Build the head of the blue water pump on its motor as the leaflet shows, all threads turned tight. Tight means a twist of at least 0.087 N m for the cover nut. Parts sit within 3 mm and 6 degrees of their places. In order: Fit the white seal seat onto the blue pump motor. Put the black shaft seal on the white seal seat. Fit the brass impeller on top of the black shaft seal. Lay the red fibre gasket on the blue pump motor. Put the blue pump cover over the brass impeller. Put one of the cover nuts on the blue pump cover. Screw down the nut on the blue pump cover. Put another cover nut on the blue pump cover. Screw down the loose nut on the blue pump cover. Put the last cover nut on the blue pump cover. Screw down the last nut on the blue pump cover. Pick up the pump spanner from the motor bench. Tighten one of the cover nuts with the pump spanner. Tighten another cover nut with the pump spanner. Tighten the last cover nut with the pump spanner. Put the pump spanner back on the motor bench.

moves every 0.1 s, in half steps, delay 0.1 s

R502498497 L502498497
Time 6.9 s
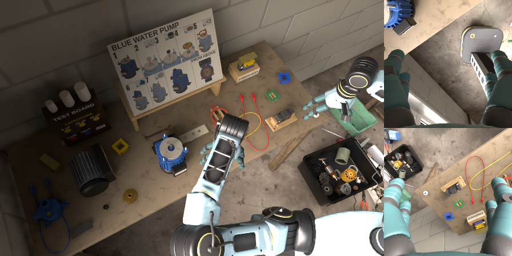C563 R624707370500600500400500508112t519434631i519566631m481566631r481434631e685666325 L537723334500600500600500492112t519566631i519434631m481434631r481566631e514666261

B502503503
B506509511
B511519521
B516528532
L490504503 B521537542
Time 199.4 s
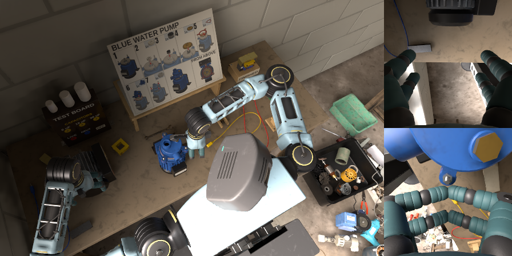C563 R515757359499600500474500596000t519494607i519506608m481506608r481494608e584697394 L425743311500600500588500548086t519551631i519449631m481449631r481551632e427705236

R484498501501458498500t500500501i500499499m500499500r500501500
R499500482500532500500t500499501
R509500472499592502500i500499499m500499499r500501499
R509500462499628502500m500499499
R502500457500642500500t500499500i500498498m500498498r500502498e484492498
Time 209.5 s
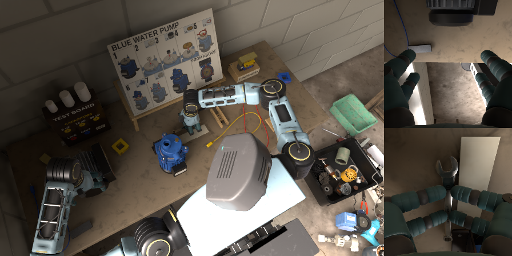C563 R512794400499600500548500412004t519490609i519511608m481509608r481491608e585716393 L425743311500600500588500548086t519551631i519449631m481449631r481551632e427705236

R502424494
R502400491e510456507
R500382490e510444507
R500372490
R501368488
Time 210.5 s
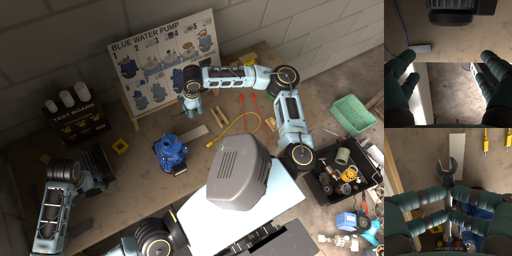C563 R510747394499600500549501413004t519490609i519511608m481509608r481491608e587695394 L425743311500600500588500548086t519551631i519449631m481449631r481551632e427705236

R456450395500488497500
R451472384498486499500
R451484381499486502500
R449490380499486502500e422486477
R449494380499484502500e417486471
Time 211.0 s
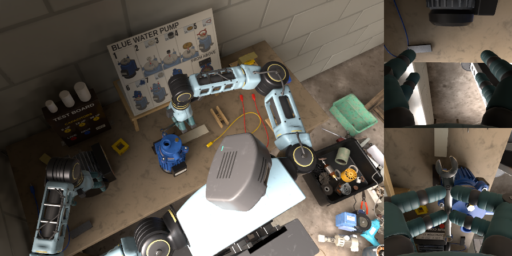C563 R501738373500600501556500417004t519490609i519511608m481509608r481491608e575691392 L425743311500600500588500548086t519551631i519449631m481449631r481551632e427705236

R449500380499482502500e416486465
R449508380499480502500e415494460
R451516381499480502500
R453524385497480500500
R457532396497480500500
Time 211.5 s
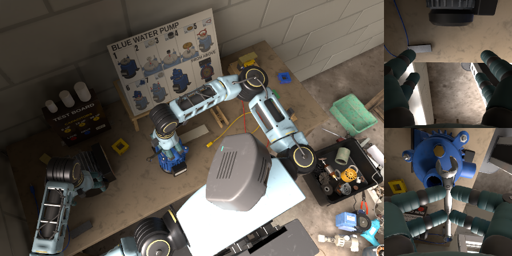C563 R489739347500600501567501425004t519490609i519511608m481509608r481491608e556689384 L425743311500600500588500548086t519551631i519449631m481449631r481551632e427705236

R472550424499484502500
R488566456499488502500
R499570484
R506560499
R506538502
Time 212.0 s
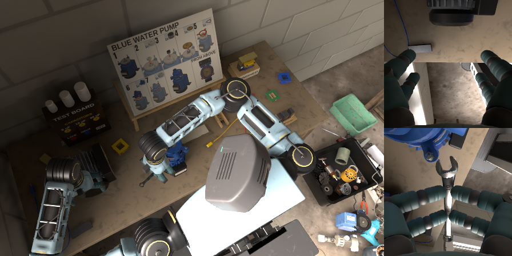C563 R483750332501600500575500433004t519490609i519511608m481509608r481491608e545694377 L425743311500600500588500548086t519551631i519449631m481449631r481551632e427705236

hold
R503502500
hold
hold
hold
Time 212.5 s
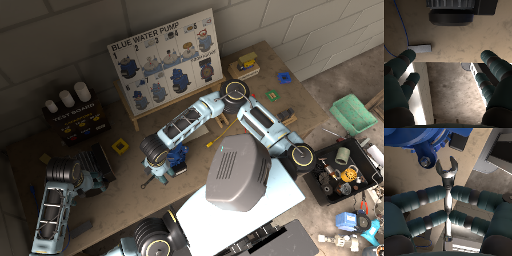C563 R483755332500600500575500433004t519490609i519511608m481509608r481491608e545697377 L425743311500600500588500548086t519551631i519449631m481449631r481551632e427705236

hold
R496500492502502501500
R489500484502504501500
R481502486502506501500
R476502492
R476504505499504502500
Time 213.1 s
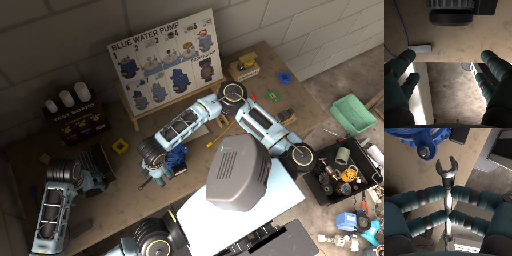C563 R481755330500600501573501432004t519490609i519511608m481509608r481491608e543697376 L425743311500600500588500548086t519551631i519449631m481449631r481551632e427705236

R479504515499504502500e492496491
R488502513e496494495
Re497498498
Le500496500
hold
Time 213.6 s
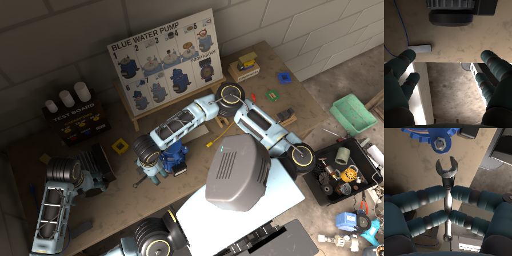C563 R477756332500600500572500430004t519490609i519511608m481509608r481491608e542697374 L425743311500600500588500548086t519551631i519449631m481449631r481551632e427705236

hold
R507500508
R510500513
R511500516
R510498513
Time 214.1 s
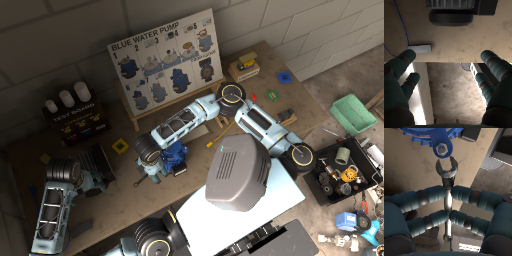C563 R478756334499600500572501430004t519490609i519511608m481509608r481491608e543697375 L425743311500600500588500548086t519551631i519449631m481449631r481551632e427705236

R509500512
R510500510
R508500509
R507498508500504500500
R501498508500518500500e497496498
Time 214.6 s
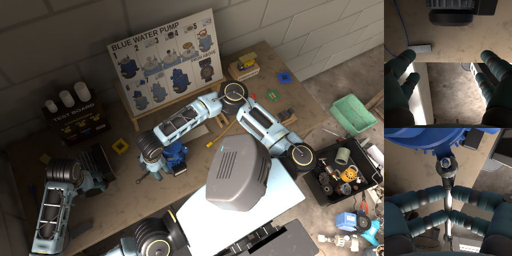C563 R479756336499600500571501430004t519490609i519511608m481509608r481491608e545698377 L425743311500600500588500548086t519551631i519449631m481449631r481551632e427705236

R494498511500534500500
R492500514500546500500
R490500517500552500500
R491500518500552500500
R493498520500552500500e498496499
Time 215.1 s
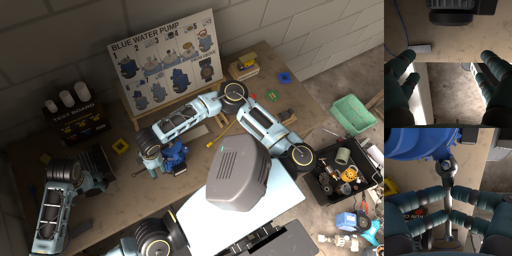C563 R477756339500600500549500413004t519490608i519510608m481509608r481492608e545697377 L425743311500600500588500548086t519551631i519449631m481449631r481551632e427705236

R496498519500552500500t500508494i500488490e498494499
R496498519500550500500e500494500
R499500514500536500500e498498499
hold
hold
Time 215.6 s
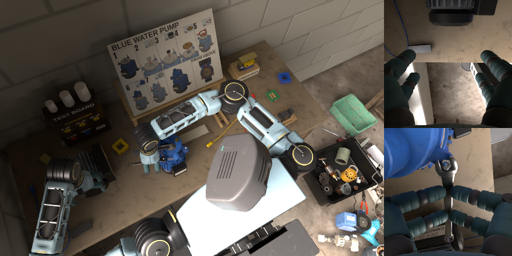C563 R476756343500600500517500402004t519490608i519510608m481509608r481492608e545697377 L425743311500600500588500548086t519551631i519449631m481449631r481551632e427704236

hold
hold
R504498498502492501500
R505498494502484501500
R502500491500484500500
R498500493
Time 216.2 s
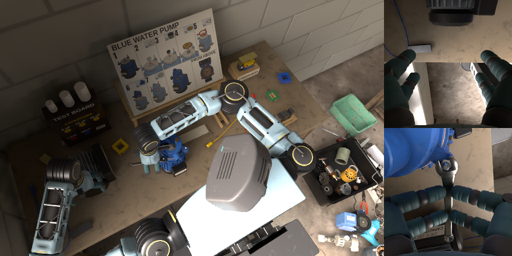C563 R476756342500600501522501402004t519490608i519511608m481509608r481492608e545696377 L425743311500600500588500548086t519551631i519449631m481449631r481551632e427704236

R493498492
R489498492
R487498490
R487498490
R490498493
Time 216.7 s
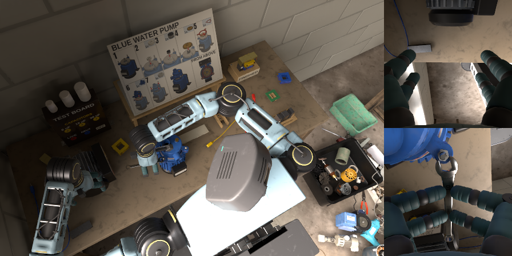C563 R474756341500600500524500403004t519490608i519511608m481509608r481492608e543697375 L425743311500600500588500548086t519551631i519449631m481449631r481551632e427704236

hold
R502498497500498503500
hold
hold
R503500500500500500500
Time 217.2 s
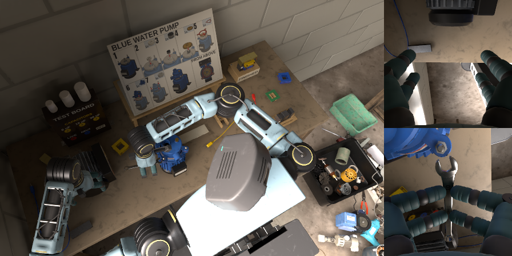C563 R473756340499600500525501403004t519490608i519511608m481509608r481492608e542697374 L425743311500600500588500548086t519551631i519449631m481449631r481551632e427704236

hold
hold
R501498498
R499496494500496500500
R506496482500472500500
R515496469500444500500
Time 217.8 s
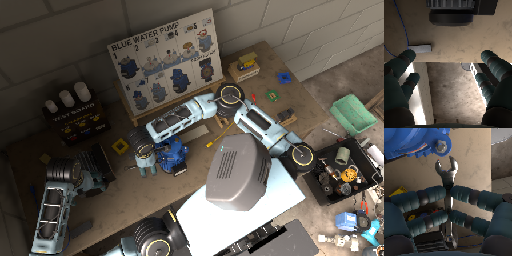C563 R472756340500600500525500403004t519490608i519511608m481509608r481492608e541697374 L425743311500600500588500548086t519551631i519449631m481449631r481551632e427704236

R526498462500422500500e498500499
R531500461500416500500e503496502
R538500466500414500500
R543498469500414500500
R545498476500414500500
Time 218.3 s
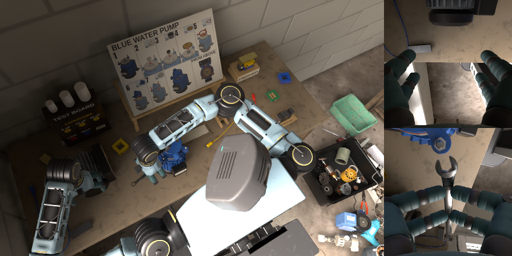C563 R477756332500600500571501429004t519490608i519511608m481509608r481492608e542697374 L425743311500600500588500548086t519551631i519449631m481449631r481551632e427705236

R546500482500420500500i500488488m500489491r500509493
R533500489500444500500
hold
hold
hold
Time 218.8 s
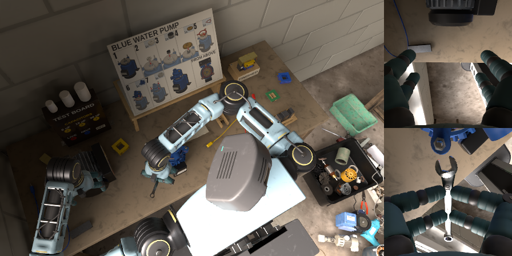C563 R484756329499600500596501473004t519490609i519510607m481509608r481492609e545698377 L425743311500600500588500548086t519551631i519449631m481449631r481551632e427704236

Ri500489491r500510492
hold
R505498506
R505498514
R505500516
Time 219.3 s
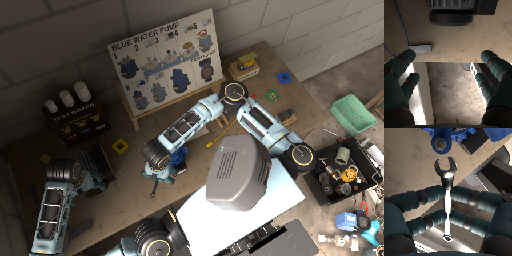C563 R484756329499600500596501473004t519490609i519510606m481508607r481491609e545698377 L425743311500600500588500548086t519551631i519449631m481449631r481551632e427705236

R504500515i500490493m500490493r500511491
R503500512
R504500515
R503500512
R502500511500504500500
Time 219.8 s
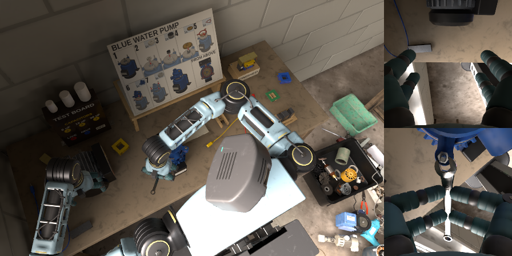C563 R485756332499600500596501473004t519490609i519510606m481508607r481491609e546698378 L425743311500600500588500548086t519551631i519449631m481449631r481551632e427704236

R496500512500520500500e498496499
R488500513500540500500e495492494
R482500517500556500500
R483500520500558500500
R488500516500544500500
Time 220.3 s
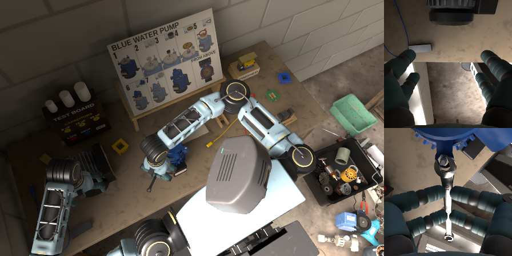C563 R483756333500600500590500456004t519490609i519510607m481509608r481492609e546697378 L425743310500600500588500548086t519551631i519449631m481449631r481551632e426705237

hold
hold
hold
Rt500509492i500490494r500510490
hold
R504500505500500500500
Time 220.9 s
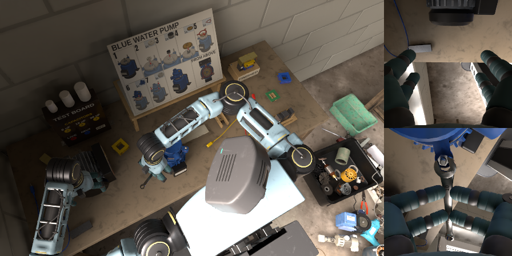C563 R481756334500600500581500441004t519490609i519510607m481509608r481492609e545697377 L425743311500600500588500548086t519551631i519449631m481449631r481551632e426705237

R504500501500496500500
R504500498500494500500
R504500495500494500500
R502500491
R500500487
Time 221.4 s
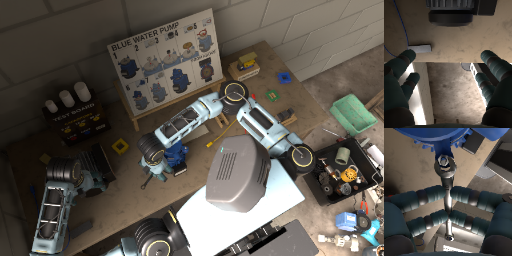C563 R481756334500600500583500444004t519490609i519510607m481509608r481492609e544697376 L425743311500600500588500548086t519551631i519449631m481449631r481551632e426705237

R499500484
R497500480
R496498482
R500496487
Rt500508495i500488491m500488490
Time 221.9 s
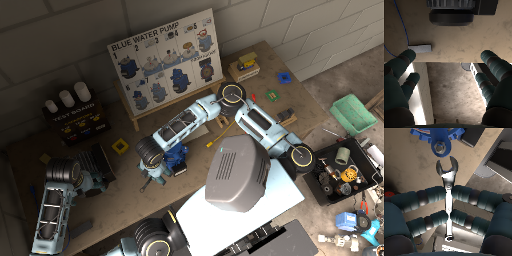C563 R480756331500600500583500444004t519491607i519511609m481510610r481493607e543697375 L425743311500600500588500548086t519551631i519449631m481449631r481551632e427706236

R502498497t500507496i500487489m500487489r500508493
hold
Rt500506497m500487488r500508495
hold
Rt500505497i500488489m500488489r500507496
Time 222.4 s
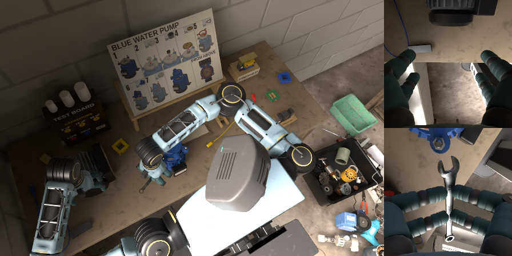C563 R480756330500600500583500444004t519492607i519512610m481510610r481493607e542697374 L425743311500600500588500548086t519551631i519449631m481449631r481551632e426705236

Rt500504498i500489490m500490491r500505497
Ri500490491
Rt500503498i500491492m500491492r500504498
Rt500503498i500492493m500492493r500503498
Rr500503498
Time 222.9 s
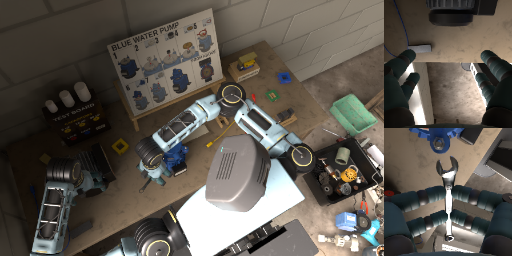C563 R480756330500600500583500444004t519491608i519511609m481509609r481492608e542697375 L425743311500600500588500548086t519551631i519449631m481449631r481551632e426705236

Ri500494495m500494495
hold
R501496498i500495496m500495496
R490486493500508500500r500504498
R478474493500520500500
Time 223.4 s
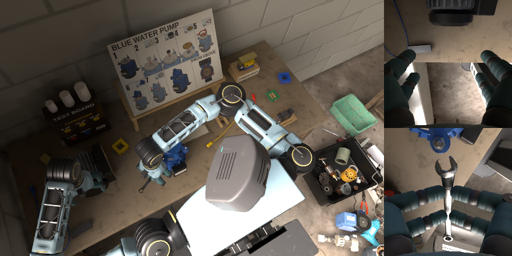C563 R479756330500600500583500444004t519490609i519510608m481509608r481491608e542697374 L425743311500600500588500548086t519551631i519449631m481449631r481551632e426705236

R462476521499550502500
R450484557500582503500
R447492588500606503500e495494494
R452498599500616500500e493498492
R462498601500618500500e498494496
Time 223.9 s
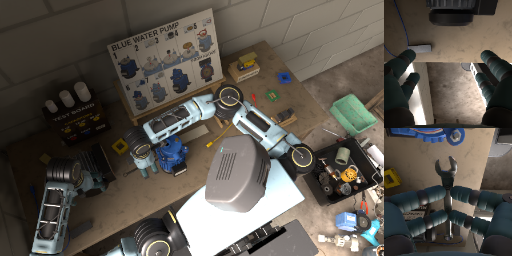C563 R469752342500600500536500407004t519490609i519510607m481509608r481491609e540696372 L425743311500600500588500548086t519551631i519449631m481449631r481551632e426706237

R472498601500618500500
R487498602502616501500i500495497
R503498604502616501500
R518500603502616501500
R533502599502616501500e535496533
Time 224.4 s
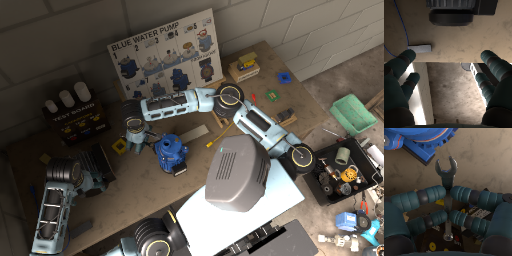C563 R465752363500600500458500409004t519490609i519510608m481509608r481491609e541696373 L425743311500600500588500548086t519551631i519449631m481449631r481551632e426705236

R548506586502612501500e549496541
R560508570502604501500e557492545
R560510550500586500500
R552510534500566500500
R532506517498540499500
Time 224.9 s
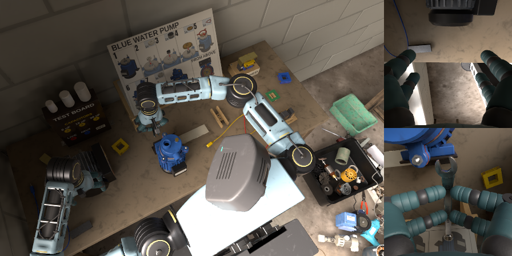C563 R475754379499600501406499465004t519490609i519510608m481509608r481491609e552695382 L425743311500600500588500548086t519551631i519449631m481449631r481551632e427706236

hold
R506500499
hold
hold
R489500494500466500500
